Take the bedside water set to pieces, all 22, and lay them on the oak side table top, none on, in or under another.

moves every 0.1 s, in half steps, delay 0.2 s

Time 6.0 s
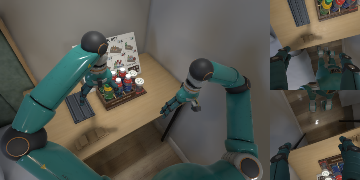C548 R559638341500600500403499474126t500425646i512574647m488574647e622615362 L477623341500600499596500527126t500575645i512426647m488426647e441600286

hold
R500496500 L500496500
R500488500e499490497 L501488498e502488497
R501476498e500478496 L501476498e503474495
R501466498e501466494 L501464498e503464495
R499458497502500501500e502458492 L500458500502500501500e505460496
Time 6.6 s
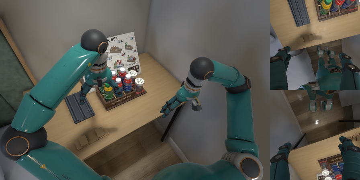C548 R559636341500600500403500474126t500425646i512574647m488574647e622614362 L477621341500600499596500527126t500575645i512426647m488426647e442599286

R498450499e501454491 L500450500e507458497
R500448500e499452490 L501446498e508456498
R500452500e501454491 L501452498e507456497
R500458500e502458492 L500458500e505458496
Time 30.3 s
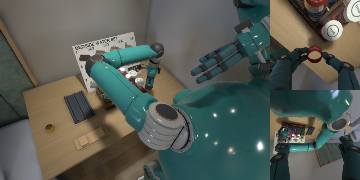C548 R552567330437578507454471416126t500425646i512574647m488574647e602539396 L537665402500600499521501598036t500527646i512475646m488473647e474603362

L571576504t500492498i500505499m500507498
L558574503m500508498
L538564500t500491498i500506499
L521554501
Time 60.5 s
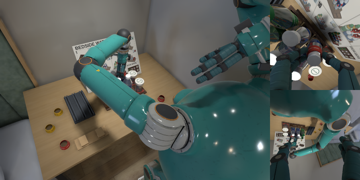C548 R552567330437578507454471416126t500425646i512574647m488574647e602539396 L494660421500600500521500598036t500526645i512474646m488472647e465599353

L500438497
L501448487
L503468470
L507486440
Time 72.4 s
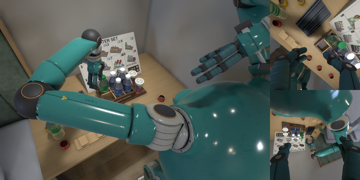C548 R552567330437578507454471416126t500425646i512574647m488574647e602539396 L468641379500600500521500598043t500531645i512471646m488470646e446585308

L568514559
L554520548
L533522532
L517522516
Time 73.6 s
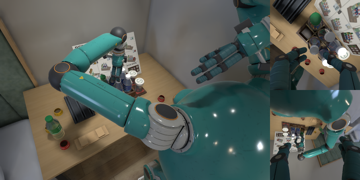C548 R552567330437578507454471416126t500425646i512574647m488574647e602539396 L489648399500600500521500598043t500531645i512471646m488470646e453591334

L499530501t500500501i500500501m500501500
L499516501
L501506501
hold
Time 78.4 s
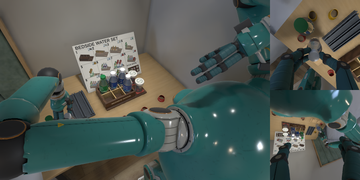C548 R552567330437578507454471416126t500425646i512574647m488574647e602539396 L437657339501600500520500598020t500518645i512482646m488480646e454572271

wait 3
L500500500
hold
L500500500
hold
hold
L500504500t500490496i500508497m500509497
Lt500499500i500501500m500501500
Lt500501500i500498500m500498500
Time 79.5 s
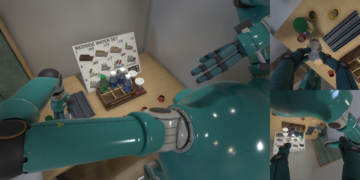C548 R552567330437578507454471416126t500425646i512574647m488574647e602539396 L437658339500600500520500598020t500518645i512482646m488480646e454572272

L499500499t500502500i500497500m500497500
L499476499t500503500i500496500m500496500
L501450501t500508500i500492500m500492500
L513446512t500512500i500491500
L528458526t500508500
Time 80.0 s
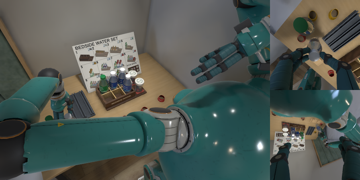C548 R552567330437578507454471416126t500425646i512574647m488574647e602539397 L437656339501600500520500598026t500521645i512479646m488477647e455572271

L545468548
L561472566
L573478574
L577482578e472530573
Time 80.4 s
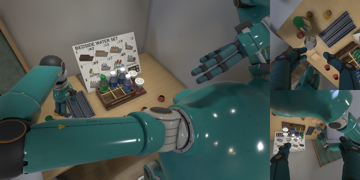C548 R552567329437578507454471416126t500425646i512574647m488574647e602539396 L442647345500600500520500598044t500531645i512471646m488470647e454572273

L576486580
L576488580
L577496578
L577494578
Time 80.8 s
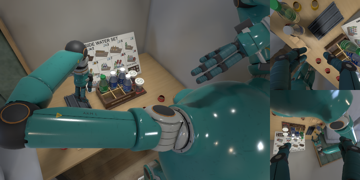C548 R552566329437577508454471416126t500425646i512574647m488574647e602538396 L458642362500600500520500598044t500531645i512470646m488470647e448578288

L577496578
L576498580
L576500580e521514605
L577502578500502500500
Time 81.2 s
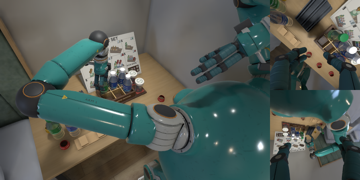C548 R552567330437578507454471416126t500425646i512574647m488574647e602539396 L475641379500600500520500598044t500531645i512470646m488470647e446585310

L576506577
L571510573
L563514565
L550518552
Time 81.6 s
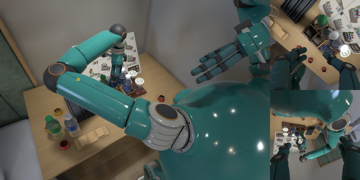C548 R552567330437578507454471416126t500425646i512574647m488574647e602539396 L491642396500600499521501598044t500531645i512470646m488470647e452589333

L531522532
L515522517
L506516505
hold
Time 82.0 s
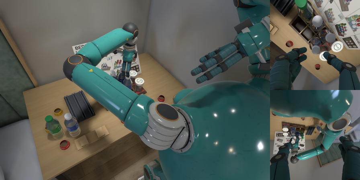C548 R552567330437578507454471416126t500425646i512574647m488574647e602539396 L502646407500600499521501598044t500531645i512470646m488470647e460592346

hold
hold
L497516500t500498500i500501500m500502500
L497530500t500494499i500504499m500504499
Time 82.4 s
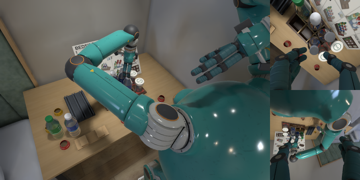C548 R552567330437578507454471416126t500425646i512574647m488574647e602539396 L503648408500600500521500598044t500531645i512470646m488470647e460593347

L497534500t500498500i500502500m500502500
L499528501t500494498i500505499m500505499
L500516500t500501501i500500501m500499501
Lt500502501
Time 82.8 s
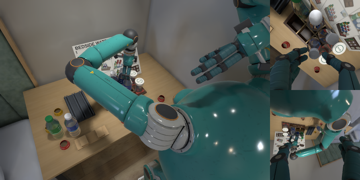C548 R552567330437578507454471416126t500425646i512574647m488574647e602539396 L502653408500600500521500598038t500528645i512473646m488473646e460596347

L500500500t500503501
L500500500500498500500t500496500i500504500m500505500
Lt500488500i500512500m500513500
Lt500494499i500504499m500505499
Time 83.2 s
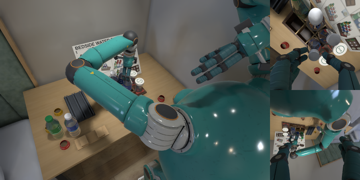C548 R552567330437578507454471416126t500425646i512574647m488574647e602539396 L502655408500600500520500598039t500529646i512473647m488472647e460597347

Lt500498500i500502500m500503500
Lt500498499i500502499m500503499
Lt500491498i500507499m500509498
Lt500489497i500509498m500510497
Lt500489497m500510497
Lt500488495i500509497m500512496
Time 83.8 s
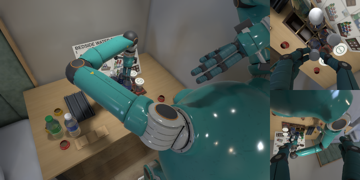C548 R552567330437578507454471416126t500425646i512574647m488574647e602539396 L502655408500600500520500598022t500520645i512482646m488480647e460597347

Lt500486494i500510496m500514495
hold
Li500511497
Li500510497
L500494500
L500472500
L500446500t500485494i500511496m500515495
L500426500t500483493i500513495m500516494
L499422499t500481492i500514495m500518494
L487438490t500480491i500515494m500518493
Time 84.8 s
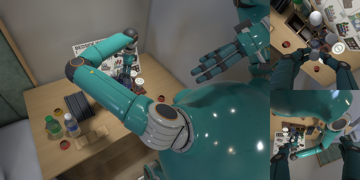C548 R552567330437578507454471416126t500425646i512574647m488574647e602539396 L502649408500600500520500598020t500519645i512482646m488480647e460594347

L468462481
L442480465
L421486453
L409492445e459486418
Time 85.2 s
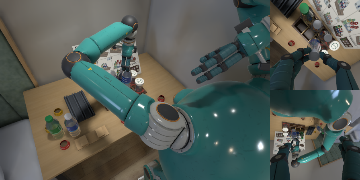C548 R552567330437578507454471416126t500425646i512574647m488574647e602539396 L499637406500600500520500598020t500518645i512483646m488481647e459588344

L409498445e465486415
L409502445
L411504446500502500500
L409508445
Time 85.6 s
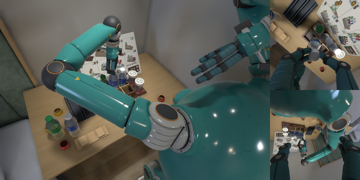C548 R552567330437578507454471416126t500425646i512574647m488574647e602539396 L480635395500600500520500598020t500518645i512483646m488481647e451586327

L408508443
L409510445
L409512445
L411514446
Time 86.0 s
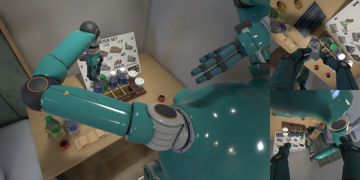C548 R552567330437578507454471416126t500425646i512574647m488574647e602539396 L461637383500600500521500598020t500518645i512483646m488481647e447584310

L411514446
L409518445
L411522446
L414528449
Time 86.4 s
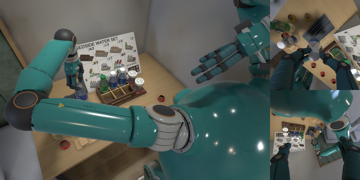C548 R552567330437578507454471416126t500425646i512574647m488574647e602539396 L441640371500600500521500598020t500518645i512483646m488481647e446583296

L421530453500500503500
L438532461
L455534472
L474538484
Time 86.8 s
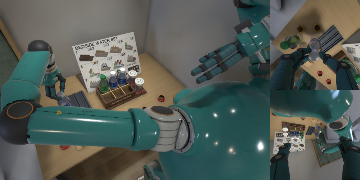C548 R552567330437578507454471416126t500425646i512574647m488574647e602539396 L423647359500600500521500598020t500518645i512483646m488481647e447582289

L490538496
L500530500
L500520500e500496503
L500510500e501494501
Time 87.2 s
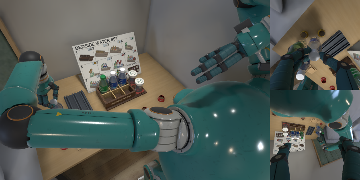C548 R552567330437578507454471416126t500425646i512574647m488574647e602539396 L416655355500600500521500598020t500518645i512483646m488481647e447584288

hold
hold
hold
L501504499t500485494i500511496m500514495
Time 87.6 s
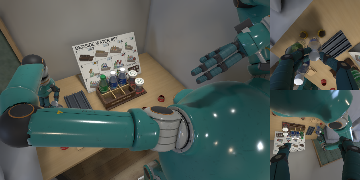C548 R552566329437577507454471416126t500425646i512574647m488574647e602539396 L416658355499600500521500598020t500518645i512483646m488481647e447584288

Lt500495498i500504499m500505499
Lt500501500i500499500m500499500
L500500500t500502500i500498500m500498500
L500478500501500499500t500503500i500497500m500497500
L503454503500500497500t500503500i500496500m500496500
L512448511t500509500i500490500m500491500
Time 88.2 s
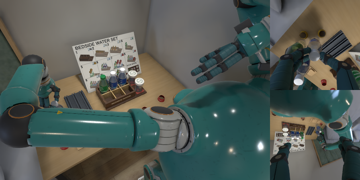C548 R552567330437578507454471416126t500425646i512574647m488574647e602539397 L416658355499600500521500598024t500521645i512481646m488479647e447584288

L525460523
L547468544m500495500
L565472562
L576478571
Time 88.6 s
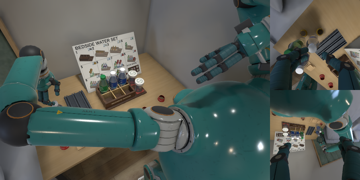C548 R552567329437578507454471416126t500425646i512574647m488574647e602539396 L419648358501600500521500598039t500528645i512473646m488472647e447582289

L577482573
L579488574
L577492573
L579494574
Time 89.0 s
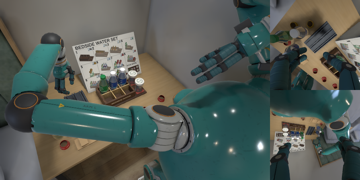C548 R552567330437578507454471416126t500425646i512574647m488574647e602539396 L434643372500600500521500598043t500531645i512470646m488470647e446584299

L579496574
L577502573e514508576
L574506570
L564510560
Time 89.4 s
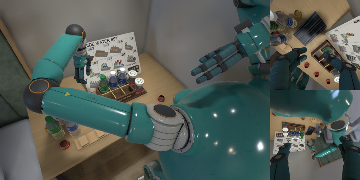C548 R552567330437578507454471416126t500425646i512574647m488574647e602539396 L451642388500600500521500598043t500531645i512470646m488470647e447588314

L551514548
L532520530
L516520515
L506514505
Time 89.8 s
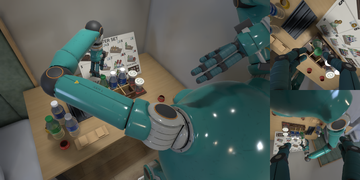C548 R552567330437578507454471416126t500425646i512574647m488574647e602539396 L465644402500600500520500598043t500531645i512470646m488470647e450590329

hold
hold
hold
L499518499t500498500i500501500m500502499
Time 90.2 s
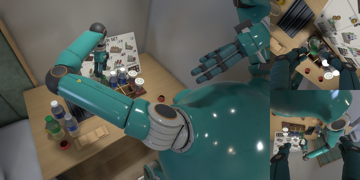C548 R552567330437578507454471416126t500425646i512574647m488574647e602539396 L467647404500600500520500598043t500531645i512470646m488470647e451592331

L499534499t500495499i500504500m500505499
L500538500t500498500i500501500m500502500
L499530501t500495499i500504499m500505499
L500518500t500502501i500500501m500499501
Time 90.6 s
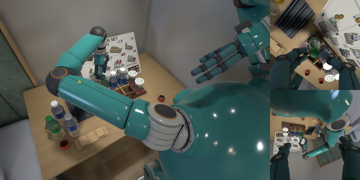C548 R552567330437578507454471416126t500425646i512574647m488574647e602539396 L467652404501600500521500598038t500528645i512472646m488473646e451593331

Li500499501
L500500500
Lt500496500i500504500m500504500
Lt500488500i500512500m500512500
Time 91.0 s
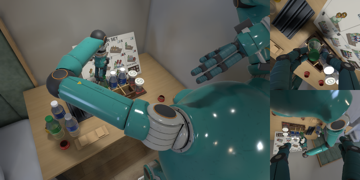C548 R552567330437578507454471416126t500425646i512574647m488574647e602539396 L467655404500600500521500598039t500529645i512472647m488473647e451595331

Lt500490500i500509500m500508500
Lt500494498i500505498m500505498
Lt500490495i500507497m500510496
Lt500487494i500509496m500512495
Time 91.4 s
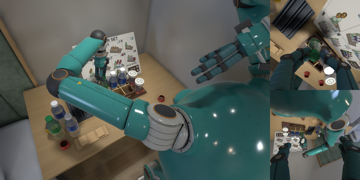C548 R552567330437578507454471416126t500425646i512574647m488574647e602539396 L467655404500600500521500598023t500520646i512481647m488479647e451595331

Lt500488495
Lt500488495i500509497m500512496
Li500509498
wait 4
L500496500
hold
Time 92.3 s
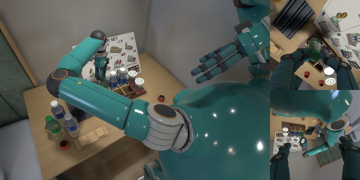C548 R552567330437578507454471416126t500425646i512574647m488574647e602539396 L467655404500600500521500598021t500519644i512482646m488481646e451595331

hold
hold
L501470499
L501442499
L500424500t500486495i500509497m500513496
